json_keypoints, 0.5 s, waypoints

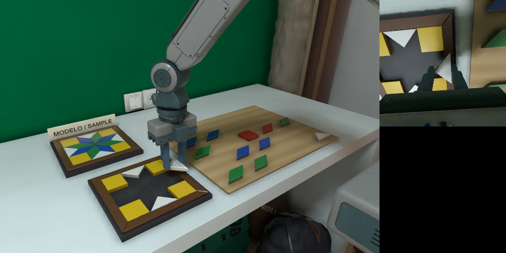R 507 322 54, 0 -1 -100, 0 -100 1, 34. Base. Camera 14 617 418, 74 -52 -42, -57 -82 0
{"arm": {"points": [507.6, 323.1, 174.0, 507.2, 348.7, 53.7, 507.4, 294.9, 54.3]}, "base": [0.0, 0.0, 0.000]}

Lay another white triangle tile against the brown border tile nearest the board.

{"arm": {"points": [504.7, 333.7, 166.3, 504.3, 358.4, 46.1, 504.6, 307.2, 46.5]}, "base": [0.1, 0.0, 0.000]}
